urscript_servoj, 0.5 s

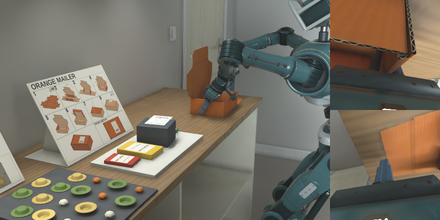R joints 111 48 -119 94 -76 77 -139, 492 -275 51, -1 0 -100, 1 100 0, 0. L joints 110 32 -123 112 -115 58 -90, 508 124 24, 50 -1 -87, 1 100 -1, 22. Torso joints 357. Base. Camera -134 1888 548, 41 -87 -27, -90 -43 0
servoj([1.9439, 0.8450, -2.0788, 1.6372, -1.3306, 1.3430, -2.4342]) # right
rq_move(255) # right
servoj([1.9219, 0.5589, -2.1519, 1.9608, -2.0140, 1.0186, -1.5770]) # left
rq_move(204) # left
set_torso([0.357])
set_base([0.000, 0.000, 0.0000])

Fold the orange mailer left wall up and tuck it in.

servoj([1.9252, 0.5557, -2.1526, 1.9811, -2.0494, 1.0468, -1.5309]) # left
rq_move(255) # left
set_base([0.000, 0.000, 0.0001])
